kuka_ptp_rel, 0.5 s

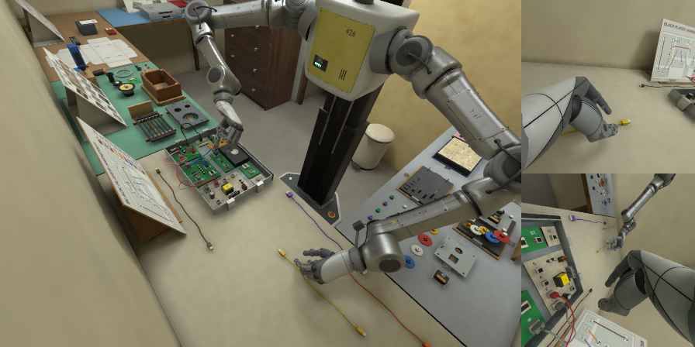R joints 64 59 -90 125 22 -24 -3, 573 -47 200, 65 17 -74, -26 97 0, 15, tips 15 28 135, 16 73 136, 7 47 80, -11 43 71. L joints 27 76 -73 98 48 10 75, 567 376 55, 5 -70 -71, -100 -6 -1, 12, tips 15 -31 134, 16 -70 136, 7 -47 80, -11 -44 71. Torso joints 819. Base. Camera 896 491 760, -47 -48 -74, -77 63 7

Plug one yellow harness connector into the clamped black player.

R: GRIP(14.9)
L: PTP_REL {A1 0.94, A2 -0.24, A3 -1.72, A4 -0.95, A5 0.24, A6 1.10, A7 1.04}
